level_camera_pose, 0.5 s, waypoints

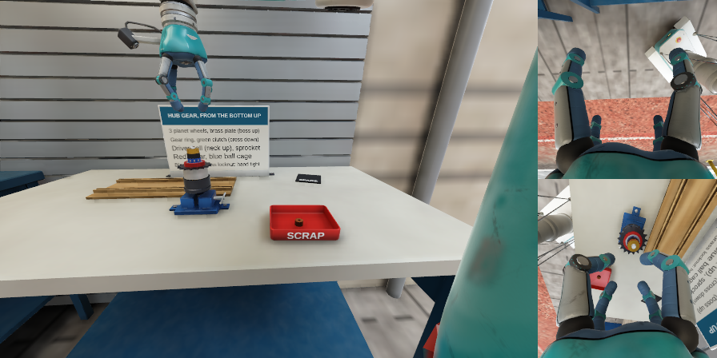R -161 -28 398, 0 100 0, 47 0 88, 49, tips 0 -31 123, 31 0 123, 0 31 123, -32 0 123. L -456 84 4, 0 100 0, 70 0 72, 126, tips 0 73 123, 73 0 123, 0 -73 123, -73 0 123. Base. Head -46 18. Camera 214, 0 32 95, 100 0 0
R460493349500600500547500588049t500500500i500500500m500500500r500500500 L386521251500600500570500572126t500500500i500500500m500500500r500500500 B500500500 E500500

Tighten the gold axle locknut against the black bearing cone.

R473487338500600500547500588049i501500500m500501500
